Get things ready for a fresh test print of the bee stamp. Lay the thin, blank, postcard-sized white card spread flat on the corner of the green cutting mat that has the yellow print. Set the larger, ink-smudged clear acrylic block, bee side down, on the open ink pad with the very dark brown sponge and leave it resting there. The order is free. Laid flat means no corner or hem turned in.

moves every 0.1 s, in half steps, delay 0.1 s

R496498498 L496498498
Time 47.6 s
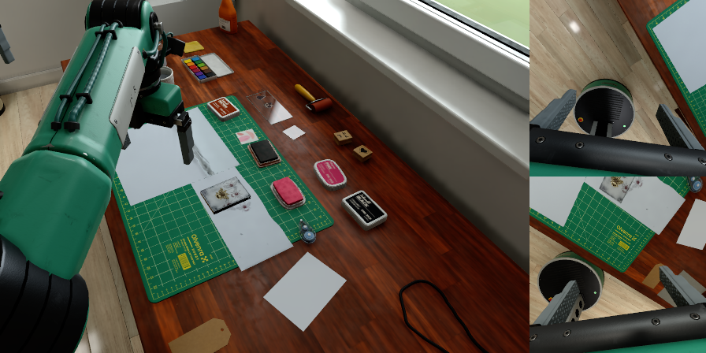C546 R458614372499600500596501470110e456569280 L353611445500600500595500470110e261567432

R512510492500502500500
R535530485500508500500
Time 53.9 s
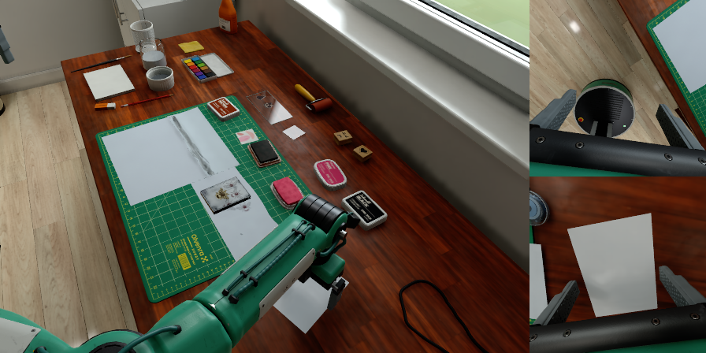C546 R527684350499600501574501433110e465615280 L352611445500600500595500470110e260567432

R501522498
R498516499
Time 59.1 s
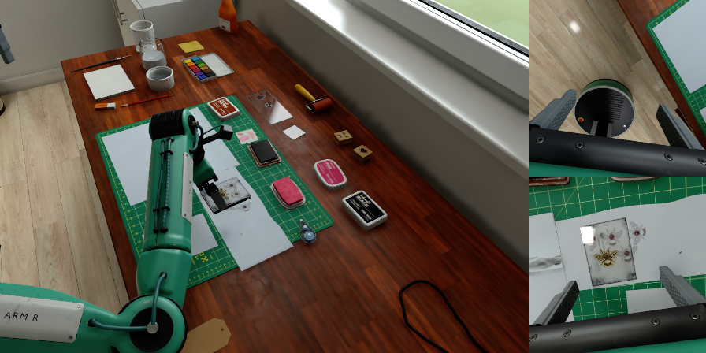C546 R474673407524596516553501415110e462643308 L353611445500600500595500470110e261567432

hold
hold
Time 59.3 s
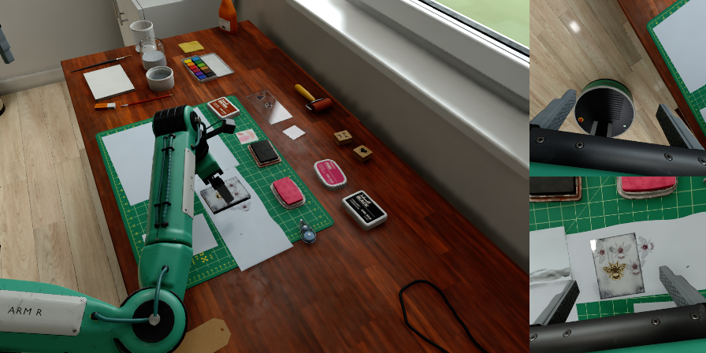C546 R476672411528594518553500415110e462644311 L353611445500600500595500470110e261567432

hold
hold
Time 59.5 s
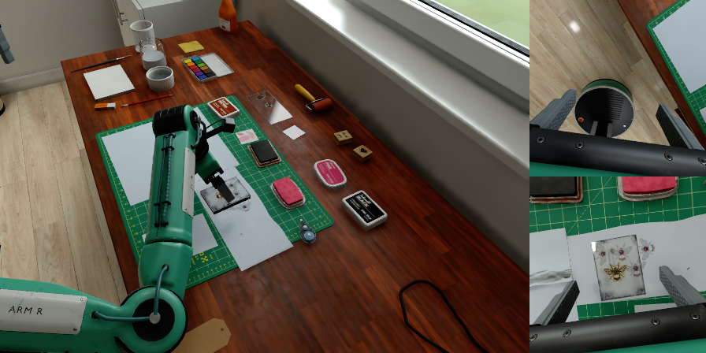C546 R476672411529594518553500415110e462644311 L353611445500600500595500470110e261567432

hold
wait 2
R504518500500500500490
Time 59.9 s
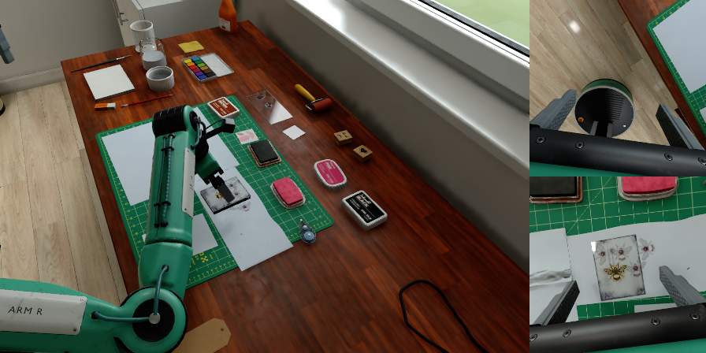C546 R476672411529594518553500415110e462644311 L353611445500600500595500470110e261567432

R510538502
R513548506
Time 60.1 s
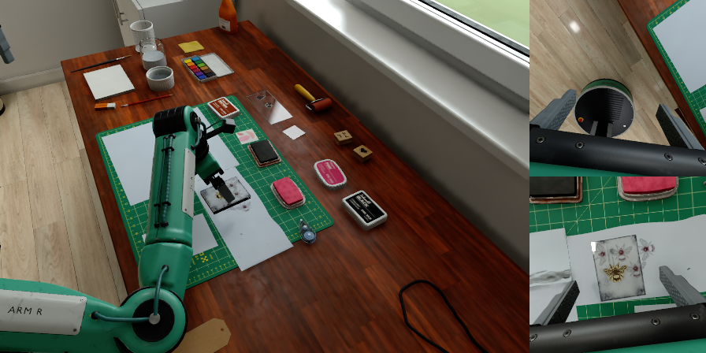C546 R477674411529594518553500415102e462645310 L352611445500600500595500470110e261567432

R510544507
R508536506
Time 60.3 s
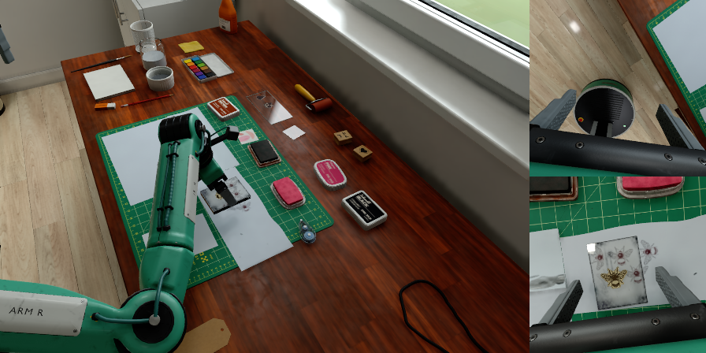C546 R478679412528594518553500415100e461646310 L353611445500600500595500470110e261567432

R505524504
R502510501
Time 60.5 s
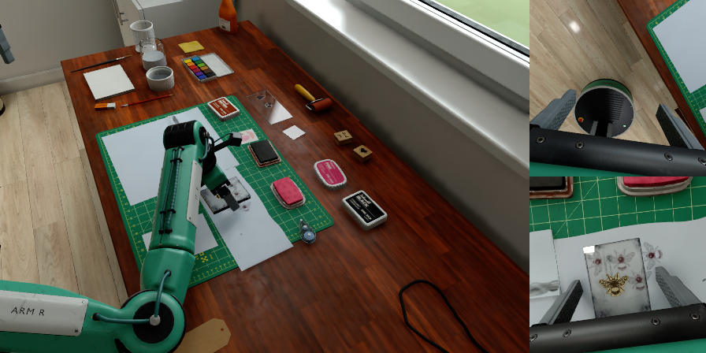C546 R480684413529594518553500415100e460648311 L353611445500600500595500470110e261567432

hold
R499500497501500498500
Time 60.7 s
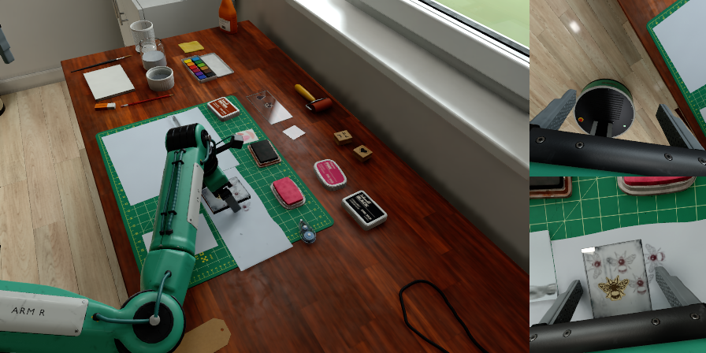C546 R480685413528594518553500415100e460648311 L353611445500600500595500470110e261567432

R499500497501500498469
hold
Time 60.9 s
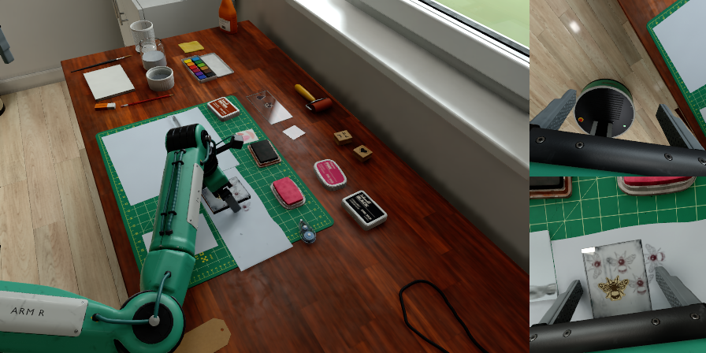C546 R480685413529594519553500415100e460648310 L352611445500600500595500470110e261567432

hold
hold
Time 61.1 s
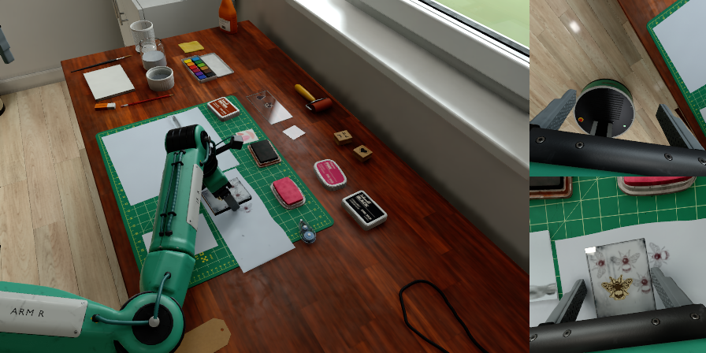C546 R480685413529594519553501415077e460648310 L352611445500600500595500470110e261567432

R498496499
R498478499
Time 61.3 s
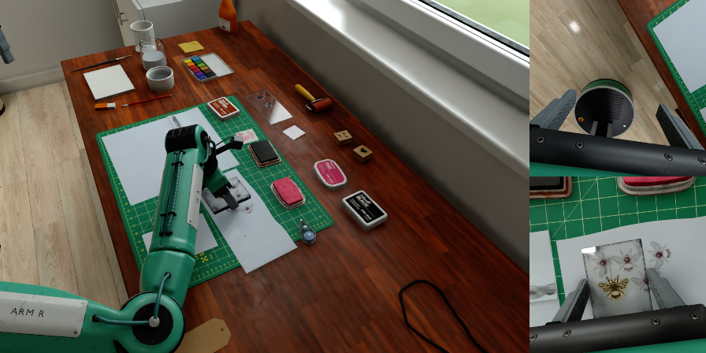C546 R480685413529594519553501415077e460648310 L352611445500600500595500470110e261567432

R498456499498500499490
R498440499
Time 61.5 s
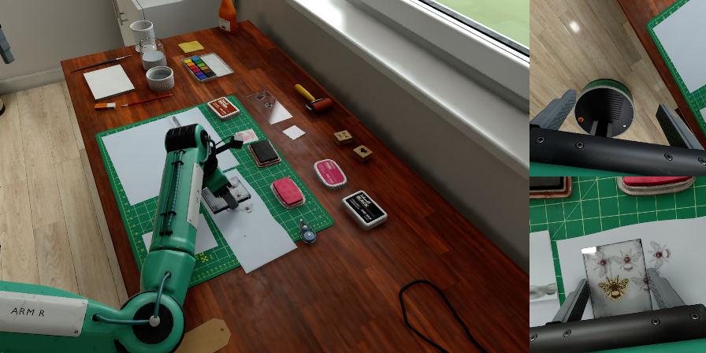C546 R480684413529594518553500415077e460648311 L353611445500600500595500470110e261567432

R498438499
R498460499
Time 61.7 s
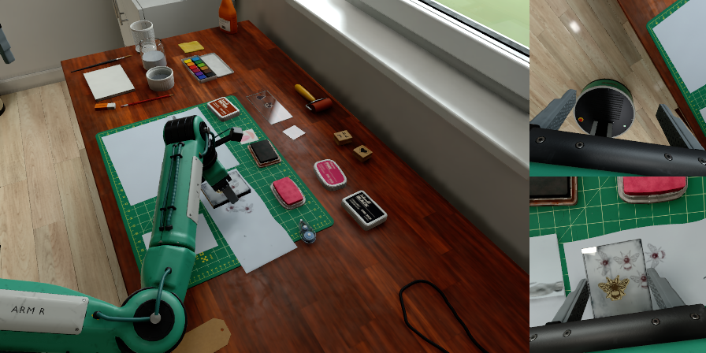C546 R480678413529594518553500415077e461646312 L353611445500600500595500470110e261567432

R498484499
hold
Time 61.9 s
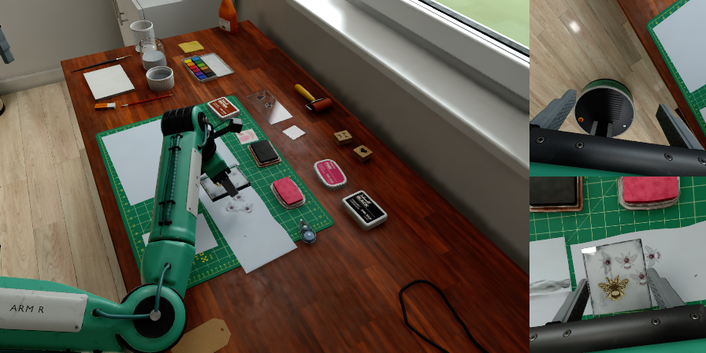C546 R480673413529594518553500415077e461645312 L352611445500600500595500470110e261567432

hold
R515496526502504501500
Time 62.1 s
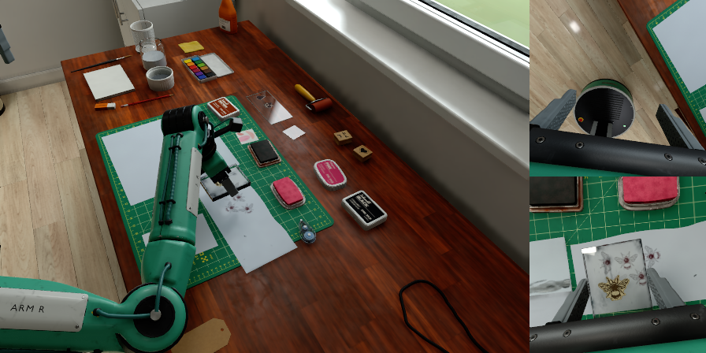C546 R480673413529594518553500415077e461645313 L353611445500600500595500470110e261567432

R533496554500508500500
R545498576500510500500
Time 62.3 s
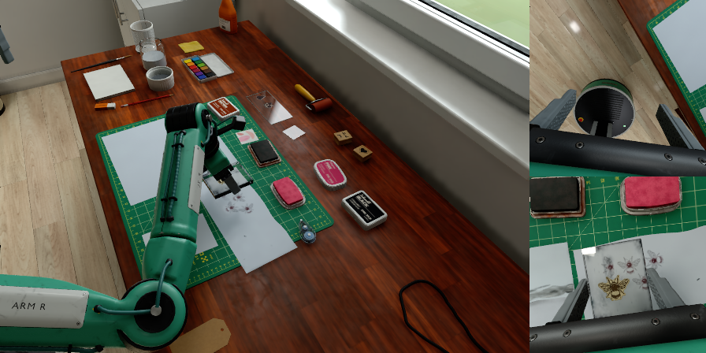C546 R483673417529594518552500414077e461646315 L352611445500600500595500470110e261567432

R554498587501510498500
R557496590501510498500
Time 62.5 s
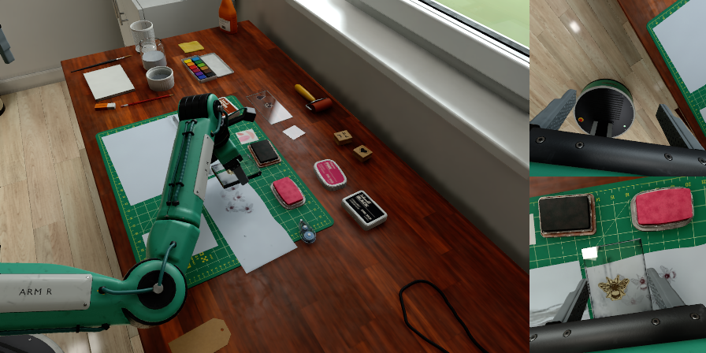C546 R488674425529594516549500413077e459647325 L353611445500600500595500470110e261567432

R557494590501512498500
R557496590501512498500
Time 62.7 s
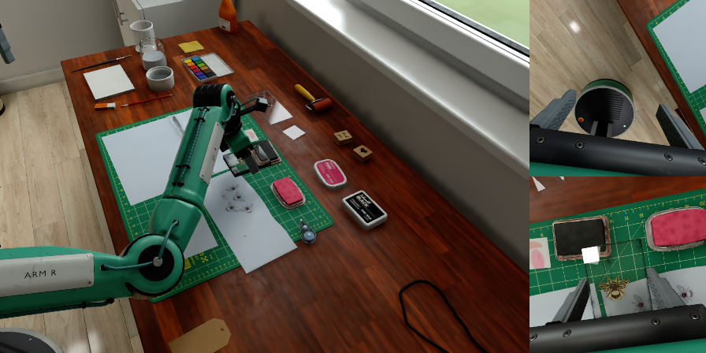C546 R495674435529594515545500411077e456646336 L353611445500600500595500470110e261567432

R553502584502510496500
R536518562502508496500
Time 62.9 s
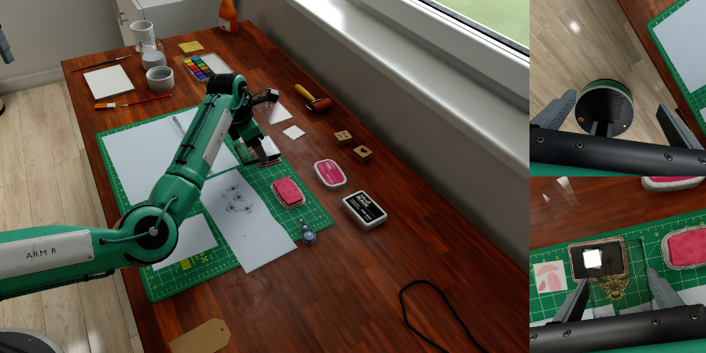C546 R501674445530594514541500409077e451642349 L353611445500600500595500470110e261567432

R520532535
R510532513
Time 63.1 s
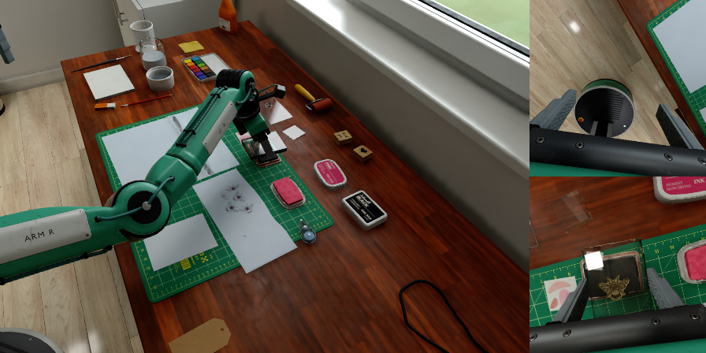C546 R504677451531594513539500408077e447638359 L352611445500600500595500470110e261567432

R504522502
hold
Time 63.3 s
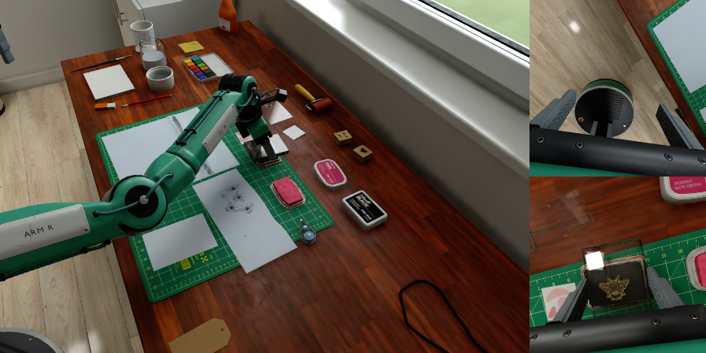C546 R506680452531594513538500408077e445638362 L353611445500600500595500470110e261567432

R496504498
hold
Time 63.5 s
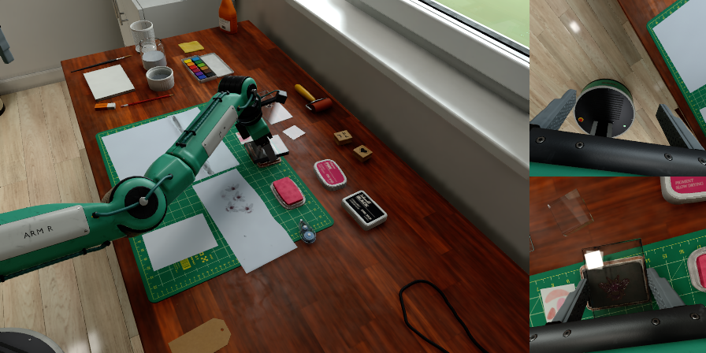C546 R506681452532594514538500408077e445638362 L352611445500600500595500470110e261567432

hold
R496500498
R496498498499500502523
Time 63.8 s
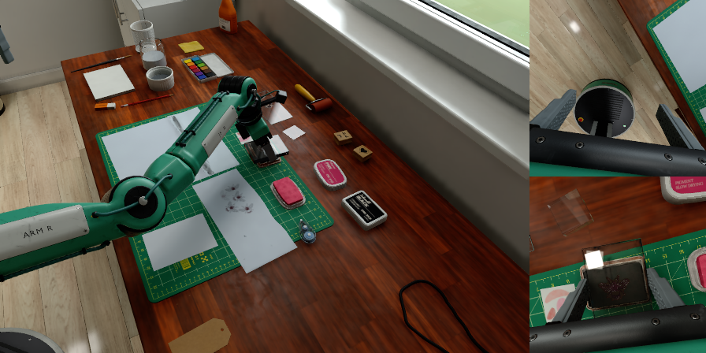C546 R506681452532594514538500408077e445638362 L352611445500600500595500470110e261567432

hold
R496498498500500500500
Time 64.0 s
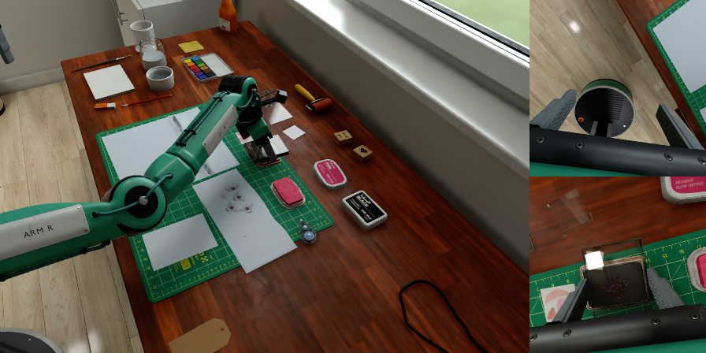C546 R506681452531594513538500408086e445638362 L353611445500600500595500470110e261567432

hold
R495494496
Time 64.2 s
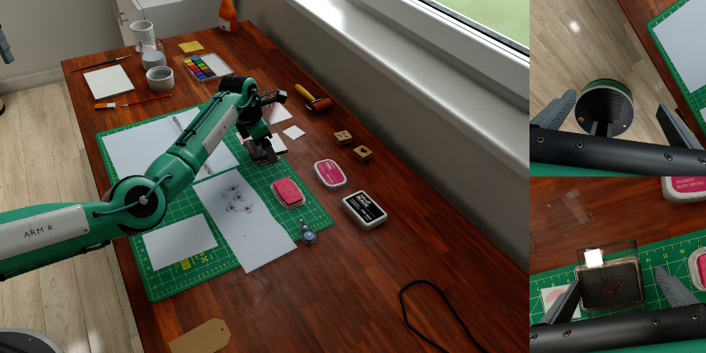C546 R506681452531594514538500408100e444638362 L353611445500600500595500470110e261567432

R490474493
R480450491e511490490
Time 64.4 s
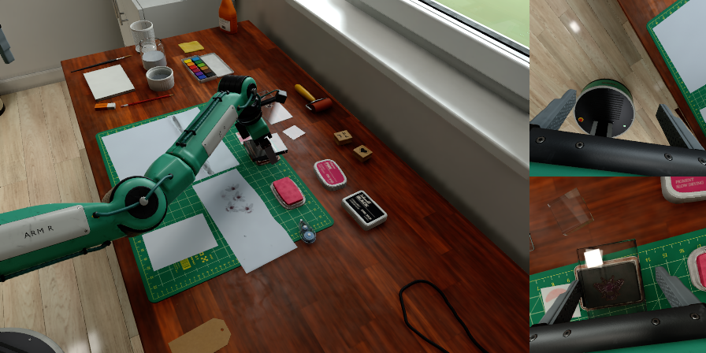C546 R505680452531594513538500408100e445638362 L353611445500600500595500470110e261567432

R466430487e517488481
R456422481
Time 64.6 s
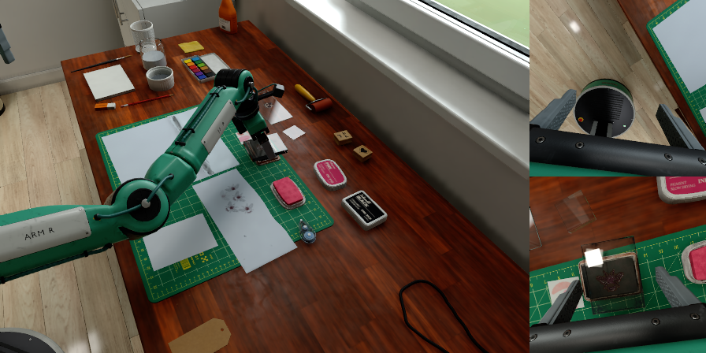C546 R504676452531594514539500408100e446638360 L353611445500600500595500470110e261567432

R447424477
R441430474
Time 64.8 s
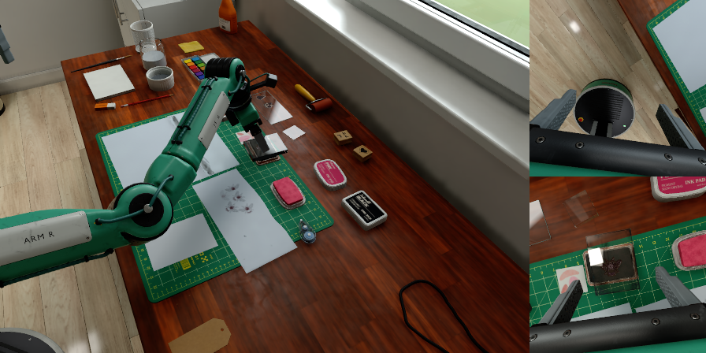C546 R498666449532594514539500408100e449637357 L353611445500600500595500470110e261567432

R446446479
R459460484
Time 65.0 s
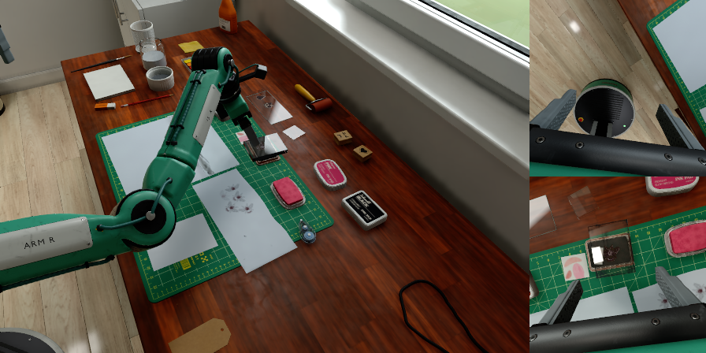C546 R493661447532594514539500408100e451637354 L353611445500600500595500470110e261567432

R478478490
R492490494
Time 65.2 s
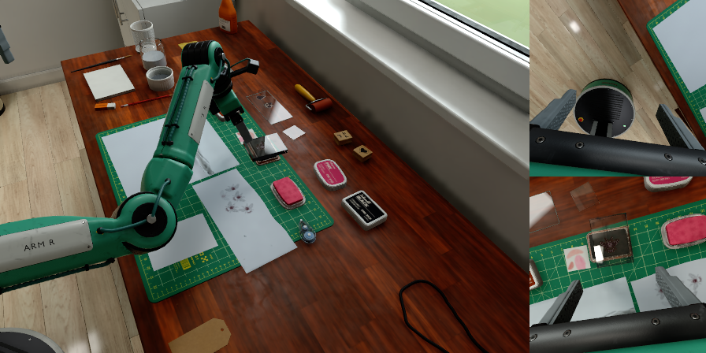C546 R488656445532594514539500408100e451637352 L353611445500600500595500470110e261567432

hold
hold
hold
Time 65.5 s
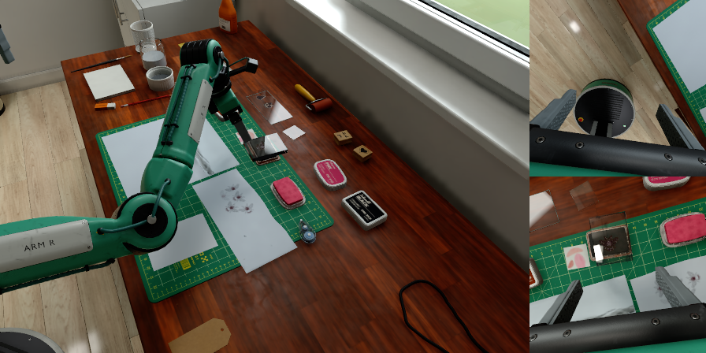C546 R488656445532594513539500408100e451637352 L353611445500600500595500470110e261567432

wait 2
R497496501
hold
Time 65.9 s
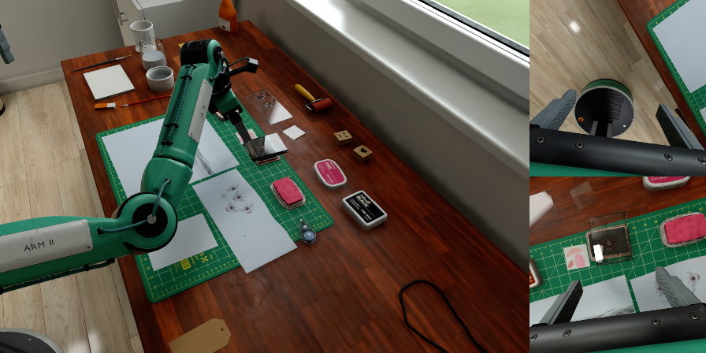C546 R488656445531594513539500408100e451637352 L353611445500600500595500470110e261567432

hold
hold
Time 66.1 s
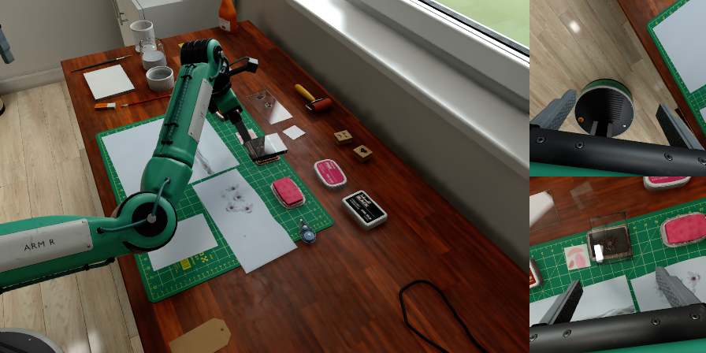C546 R488656445531594513539500408100e451637353 L353611445500600500595500470110e261567432

hold
hold
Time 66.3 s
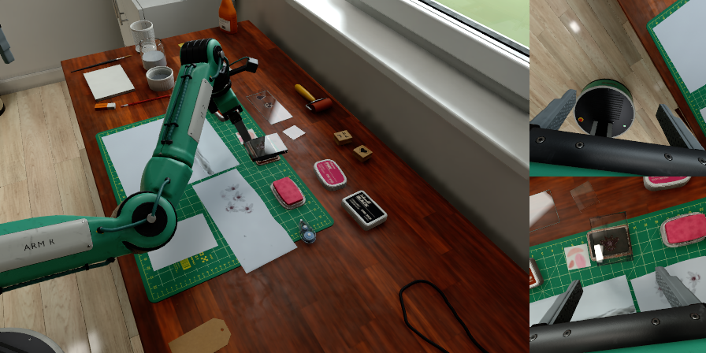C546 R488656445531594513539500408100e451637353 L353611445500600500595500470110e261567432

hold
hold
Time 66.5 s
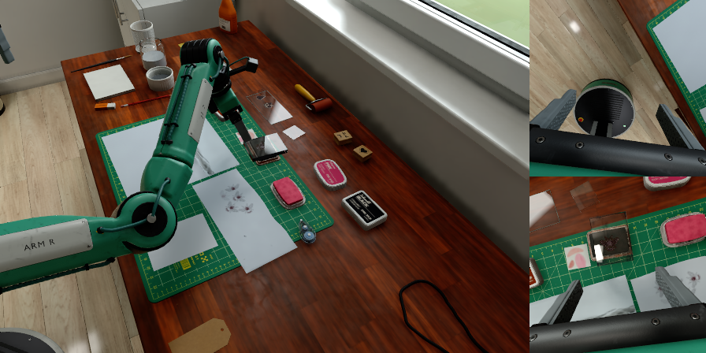C546 R488656445531594513539500408100e451637353 L353611445500600500595500470110e261567432

hold
hold
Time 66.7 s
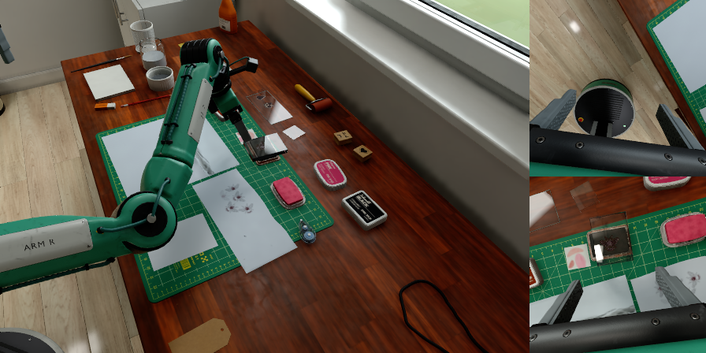C546 R488656445531594513539500408100e451637353 L353611445500600500595500470110e261567432

hold
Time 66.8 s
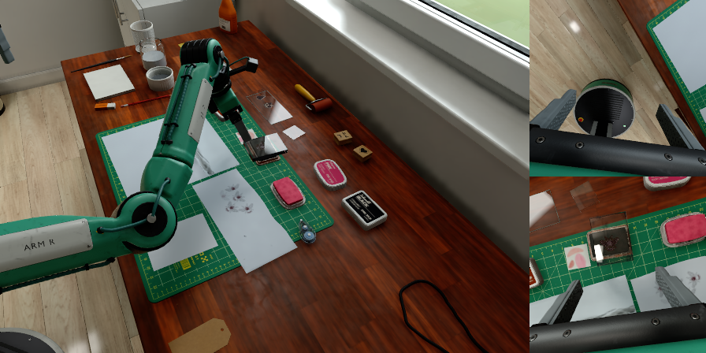C546 R488656445531594513539500408100e451637353 L353611445500600500595500470110e261567432

hold
hold
hold
R496496498
done
